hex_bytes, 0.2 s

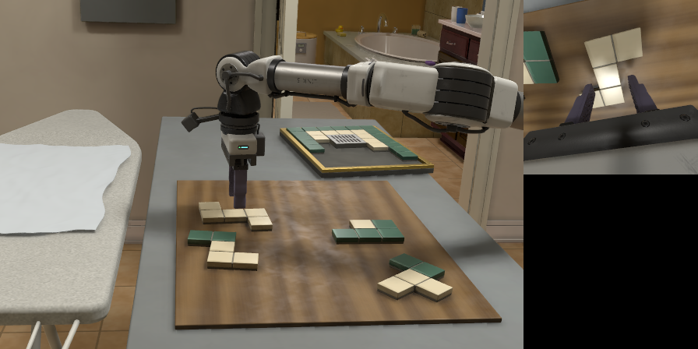R -27 442 1195, 1 100 0, -17 0 98, 52. Base. Camera 495, 1 32 95, 100 -4 0

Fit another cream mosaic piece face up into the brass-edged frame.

8217D382680080080087F800800800
